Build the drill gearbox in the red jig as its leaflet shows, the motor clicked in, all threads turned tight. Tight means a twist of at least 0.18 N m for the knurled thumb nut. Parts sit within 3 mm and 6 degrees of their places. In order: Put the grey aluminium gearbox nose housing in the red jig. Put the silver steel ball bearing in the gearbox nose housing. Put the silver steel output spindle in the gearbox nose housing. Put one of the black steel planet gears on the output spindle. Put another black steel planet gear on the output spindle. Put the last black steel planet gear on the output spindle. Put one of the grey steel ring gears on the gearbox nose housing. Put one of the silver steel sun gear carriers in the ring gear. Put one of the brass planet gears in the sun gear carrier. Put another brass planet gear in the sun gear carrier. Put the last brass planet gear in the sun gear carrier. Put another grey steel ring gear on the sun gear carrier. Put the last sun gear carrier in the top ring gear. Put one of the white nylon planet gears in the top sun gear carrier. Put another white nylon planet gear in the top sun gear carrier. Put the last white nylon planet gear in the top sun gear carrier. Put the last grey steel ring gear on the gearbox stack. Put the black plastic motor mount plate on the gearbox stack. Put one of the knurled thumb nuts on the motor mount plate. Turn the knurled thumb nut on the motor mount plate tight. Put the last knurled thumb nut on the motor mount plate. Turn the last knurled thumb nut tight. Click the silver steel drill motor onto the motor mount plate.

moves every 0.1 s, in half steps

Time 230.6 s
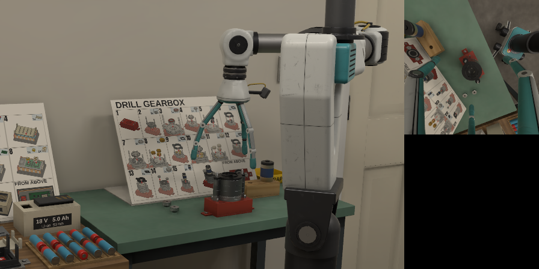C510 R521588663500600500455500411175t500405700i583547700m417548700e609513679

hold
hold
R497484497500492500500t500505500i495498500m505497500
R493474496500484500500t500511500i490495500m510495500
R483476495500466500500t500511500i490495500m510495500
R474490493500450500500t500510499i491495499m509495499
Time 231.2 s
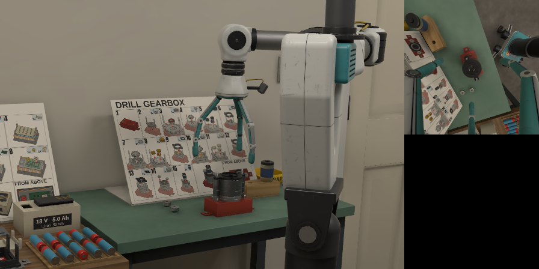C510 R520585663499600500466500406156t500416700i573542700m427542700e607513680

R464504491500432500500t500511500i491495500m509494500
R457514490500418500500t500511500i491494500m510494500
R454518490500410500500t500512500i490494500m510494500
R452522491500406500500t500511500i490494500m510494500
R452522491501404501500t500511500i490495500m510494500
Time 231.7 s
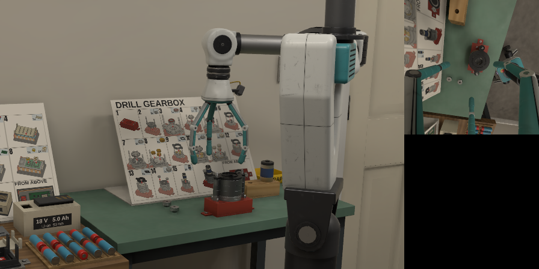C510 R510589662500600500528500404120t500434700i558533700m443533700e597516685

R450522489501404501500t500512500i490494500m510494500
R450522489501404501500t500511500i490494500m510494500
R450522489500404500500t500511500i490494500m510494500
R450522489500404500500t500512500i490494500m510494500
R452524491501404501500t500512497i490494498m510494497
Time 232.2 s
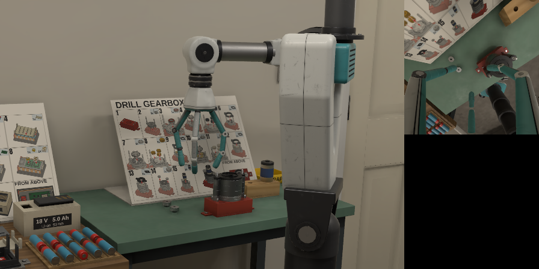C510 R499594660500600499584500446082t500453700i542524700m459524699e584520688

R452526491501402501500t500512486i490494489m511494487e452512510
R453528489501404501500t500512474i490494479m510494478e451508506
R454538490501408501500t500512473i489494472m510494473
R457552490501416501500t500511483i491495479m509495481
R466572493500432500500t500500499i500501500m500501500
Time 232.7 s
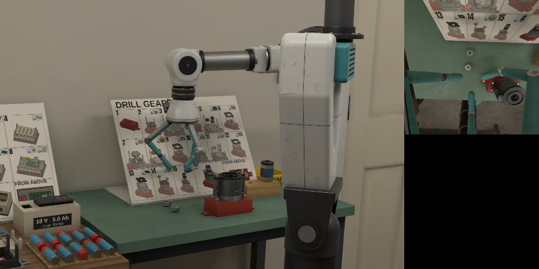C510 R489603659500600500599500511041t500473668i524514669m477513669e572523690

R476584494500450500500t500504497i497499497m504498496
R487580496500470500500t500503498i499499497m501500497
R496564496t500502497i498499494m501499495
R500542497t500501500i499499498m501499499
R501526496501498501500t500502499i496498499m503498499
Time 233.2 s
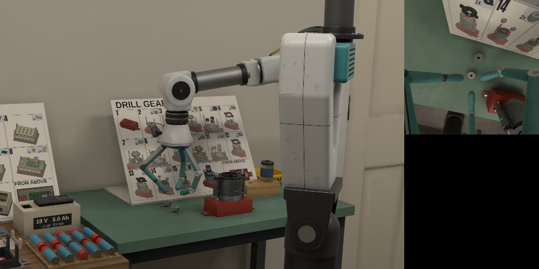C510 R486618659500600500596500529038t500475667i523513667m478513667e567528690

Rt500506497i493496497m507496497
R501504496t500500501i499500500m500500501
Rt500498501i502501501m498501501
hold
Rt500499500
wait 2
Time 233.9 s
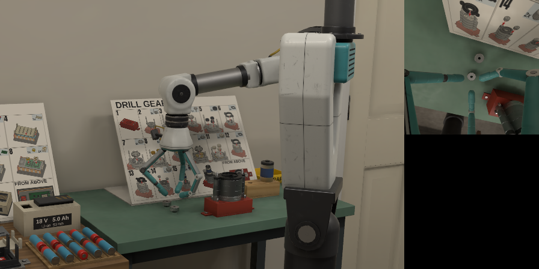C510 R486619658500600500596500530036t500476667i521512667m479512667e567528690

R500518497
R500536497499502501500
R500546497
R501542499
R503530497
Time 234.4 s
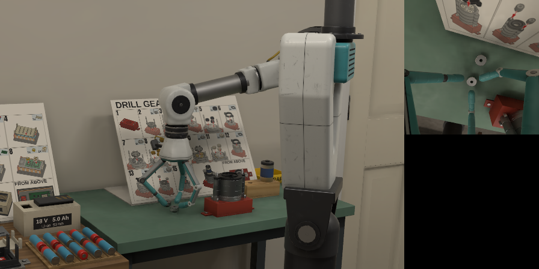C510 R486627658500600499596500529036t500476667i521512667m479512667e566530689

R500518497
R500508497
hold
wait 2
Rt500503500i498499500m502499500
Rt500505500i496498500m504498500
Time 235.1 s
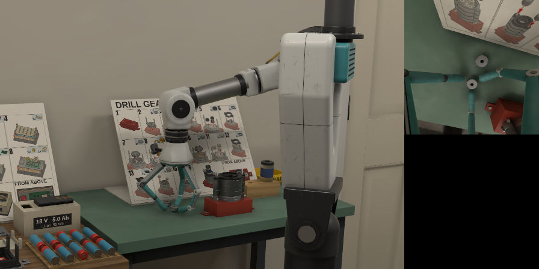C510 R486629658500600500596501529035t500476667i521512667m479512667e566531689

Rt500505500m504498500
Rt500505500i496498500m504498500
Rt500505500i496497500m504498500
Ri496497500m504498500
Rt500502499i498499499m502498499
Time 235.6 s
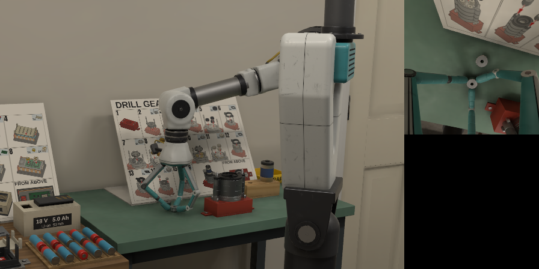C510 R486629658500600500596501529021t500484667i515509668m485509667e566531689

Rt500504497i495498497m505497497
Rt500506496i492496495m508495495
hold
hold
hold
R501494499m507497497
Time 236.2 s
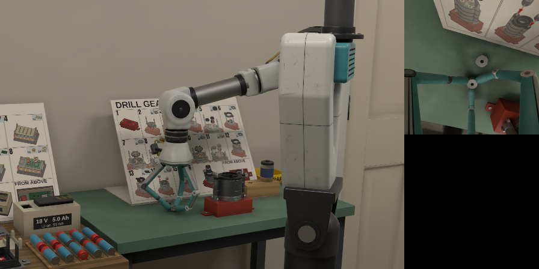C510 R486629658500600500596501529018t500486666i514508666m486508666e566531689

R501486499
R501474499
R503450497500496500500
R507426498500490500500
R517404502500476500500
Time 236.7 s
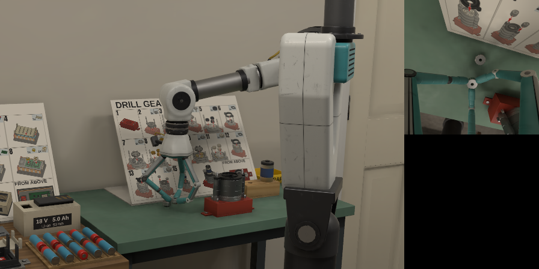C510 R486622658500600499595501531018t500486666i514508666m486508666e567529690

R527396506501460499500
R543406510501438499500
R552422515501422499500
R560444517500412500500
R562460519500406500500
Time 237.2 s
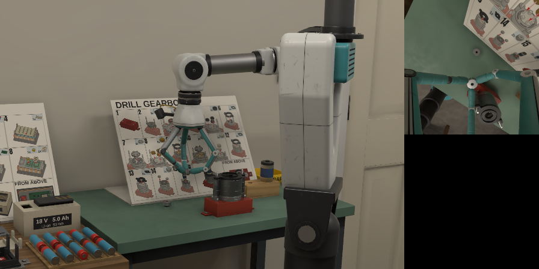C510 R495604661500600500572500569018t500486666i514508666m486508666e579522689

R562470519500404500500
R562474519499404499500
R563476517500404497500
R564476519501404499500e574480479
R562476519500404500500e575482474
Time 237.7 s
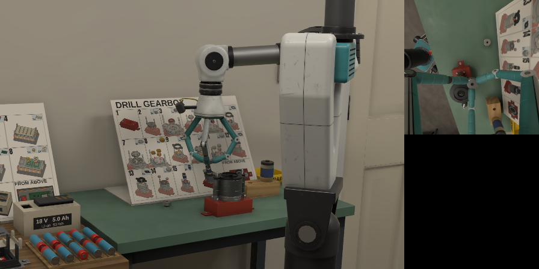C510 R508598666500600500509500600018t500486666i514508666m486508666e594517685

R562476519499404499500
R562478519499404499500
R562478519500404500500
R560478517500408500500
R559480516500414500500
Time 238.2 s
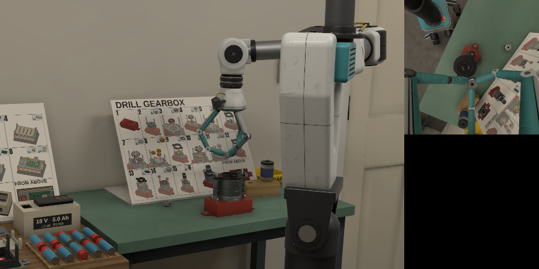C510 R521594671500600500442500582018t500486666i514508666m486508666e609513679

R550484514501426499500e557490468
R539490511501438499500
R527498506500456500500t500504499i493495496m507496496
R517504502499472499500
R508508500499486499500
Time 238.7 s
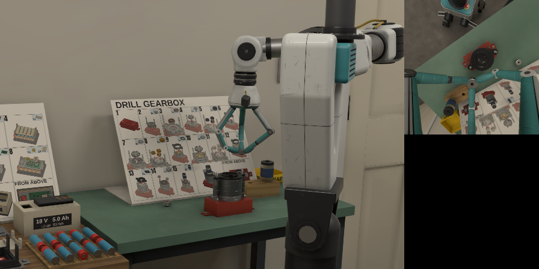C510 R529593673500600500413500550018t500485666i515508666m487508666e618511674

R503510500
hold
hold
R500500497501500501500
hold
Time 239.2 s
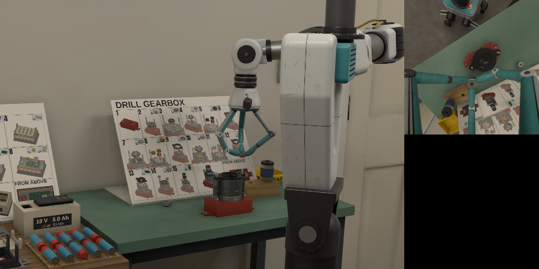C510 R530594674501600499412501548018t500485667i515507666m487508666e617511674

hold
hold
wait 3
R502508483500498500500
R502518469500496500500
R502526466
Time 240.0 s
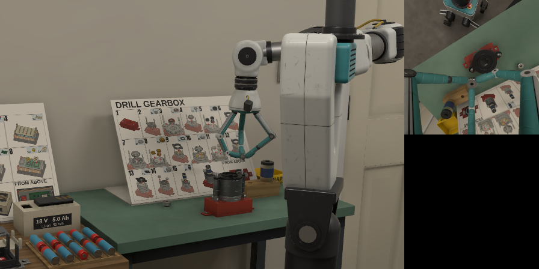C510 R530596672500600500412500547018t500485667i515507666m487508666e618511674

R502526474
R501520484500498500500i492497496
R501514493
R501510496
R500508497
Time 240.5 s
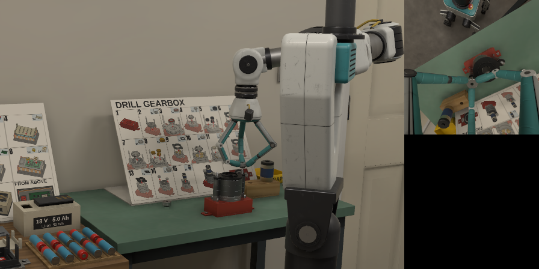C510 R530601669500600500411500546018t500485667i514508666m486508666e617511675

R500508497
R500508497
hold
hold
hold
hold
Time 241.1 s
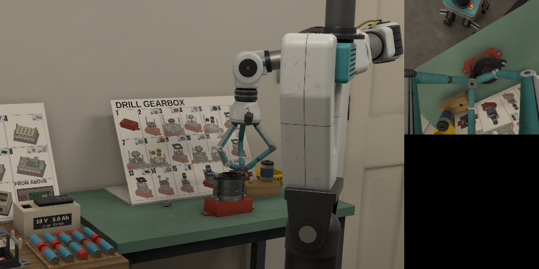C510 R530603669500600500411500546018t500485667i514508666m486508666e616511675

R500502497
R500508497500502500500
R500506497500514500500
R500500494501532501500e506502497
R500498494501566501500
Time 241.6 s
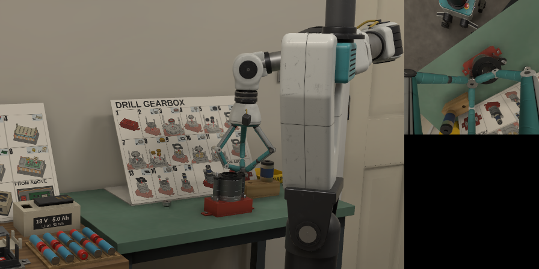C510 R530604669500600500417500556018t500485667i514508666m487508666e616511675

R498498496501598501500e506508497
R498498496500620500500
R500498497500628500500
R500498497500630500500
R500498497500632500500e506502497
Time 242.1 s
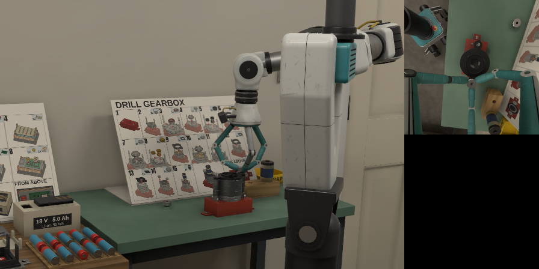C510 R530604668500600500491500600018t500485667i514508666m487508666e616511675

R500498497500632500500
R500498497500632500500
R500498497500630500500
R500496497500630500500t500505497m506496497e506504497
R501496499500632500500
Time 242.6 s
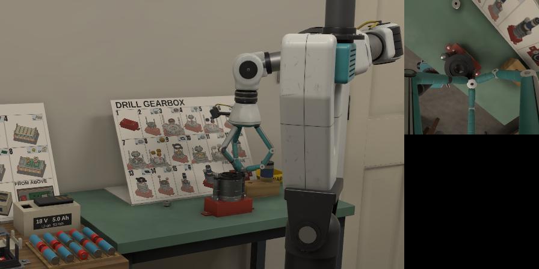C510 R530604668500600500577500564018t500485666i514508666m487508666e616511675

R501498499500632500500
R501498499500632500500
R501498499500632500500e506500497
R501496499500632500500
R501496499500632500500e506506497
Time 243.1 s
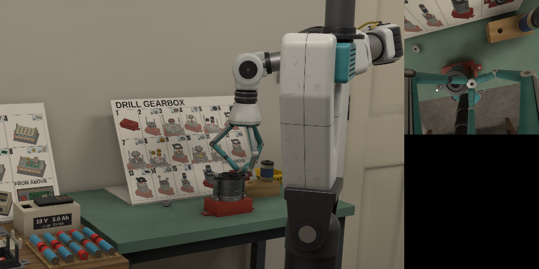C510 R530604668500600500596500471018t500485666i514507666m486508666e616512675

R503498497500632500500
R503498497500632500500
R503496497500630500500e503500497
R501496496500630500500
R501496496500632500500e506506497
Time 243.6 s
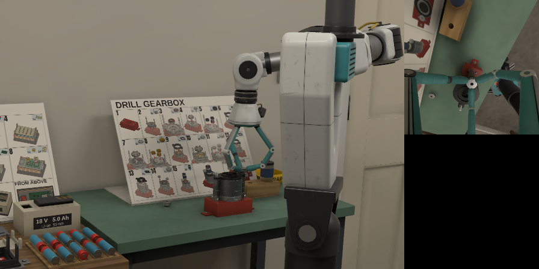C510 R530604669500600500530500405018t500485666i514508666m486508666e617512675

R501496496500632500500
R501496496500632500500
R501496496500632500500e506502497
R501496496500632500500
R501496496500632500500
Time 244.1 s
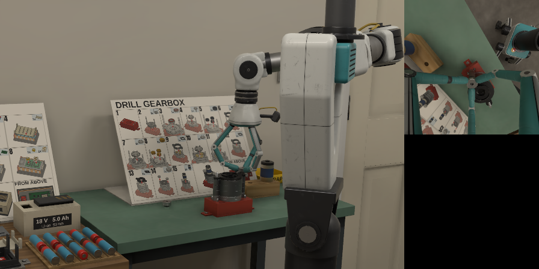C510 R530604668500600500437500422018t500485666i514508666m486508666e617513675

R500496497500630500500e501502499
R500496497500624500500
R500496497500588500500
hold
R500496497500516500500
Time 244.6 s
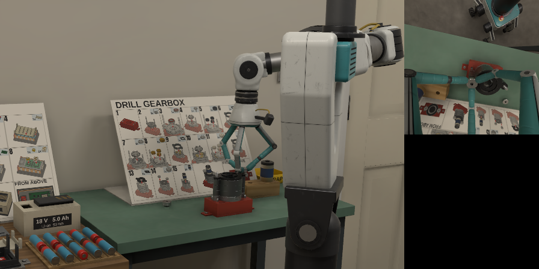C510 R530604668500600500402500478018t500485666i514507666m486508666e617513675

hold
hold
hold
R500496497500486500500t500503498i496499498m503498498
R500496497500468500500t500501500i499500500m501500500
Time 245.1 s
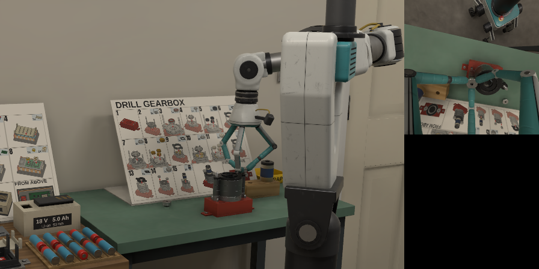C510 R530604668500600500403500475019t500485666i514508666m486508667e617513675

R500496497501432499500t500499500i501500500m499501500e504504498
R500498497501398499500t500498500i502500500m499501500
R500498497501374499500t500497500i502500500m498501500
R500498497500366500500i502501500m498501500
R500498497500364500500e501498499
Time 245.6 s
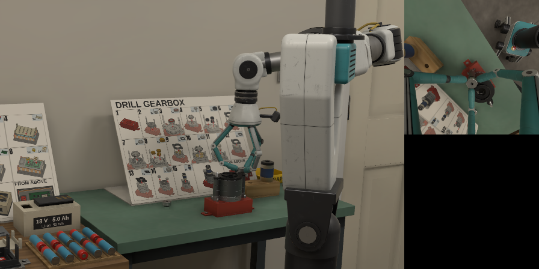C510 R530604668500600500450500413025t500482667i517509667m483509667e616512675

R500498497500362500500t500499500m499501500
R500498497500362500500t500499500
R500498497500362500500t500499500e508500497
R500498497500364500500
R501498499500364500500
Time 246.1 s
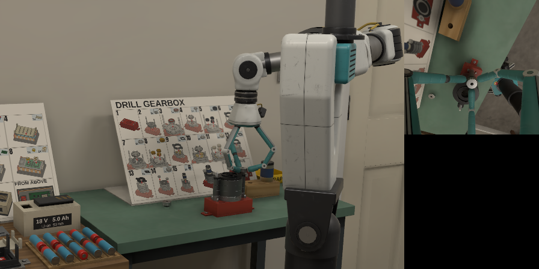C510 R530604668500600500548500412027t500480667i518510667m483510667e616512675

R501496499500362500500e508498497
R500498497500362500500
R500498497501362501500
R500498497500362500500e504498498
R500498497500362500500
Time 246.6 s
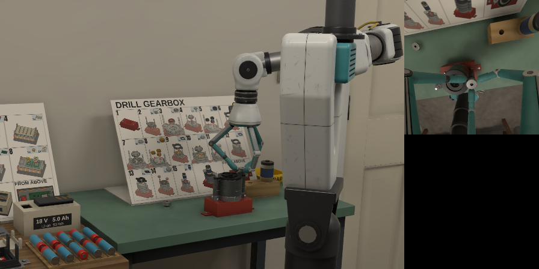C510 R530604668500600500600500495027t500480667i518510667m483510667e616512675

R500498497500362500500
R500498497500364500500e504498498
R500496497500364500500
R500496497500364500500e508502497
R503498497500362500500
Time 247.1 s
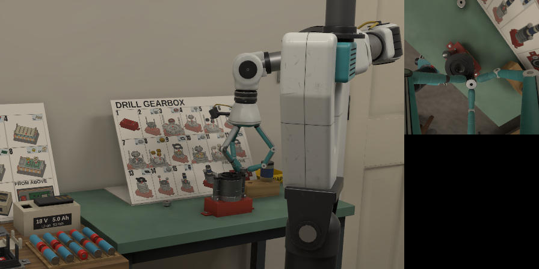C510 R530604668500600500557500582027t500480667i518510667m483510667e616512675

R503498497500362500500
R500498497500362500500e504496498
R500498497500362500500
R500498497500362500500e501502499
R500498497500362500500
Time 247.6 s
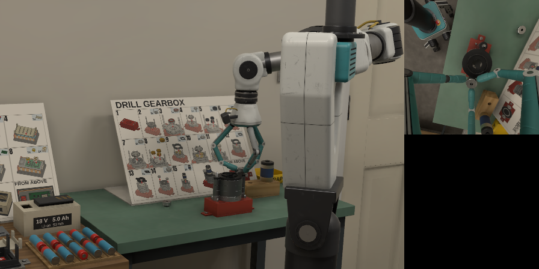C510 R530604668500600500459500591027t500480667i518510667m483510667e616511675

R500496497500364500500
R500498497500364500500e506498497
R500498497500370500500
R500498497500408500500
R500496497500450500500
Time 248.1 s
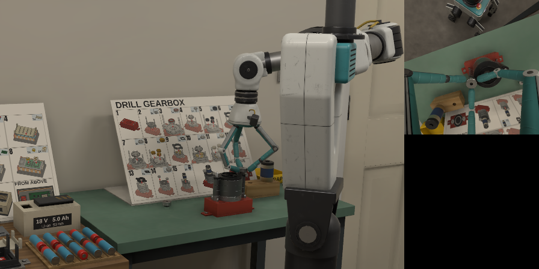C510 R530604668500600500403500526027t500480667i518510667m483510667e616511675

hold
hold
hold
hold
R501498499500544500500t500504501i496498501m504498501
R501498499500588500500t500502499i497499499m503498499e506502497
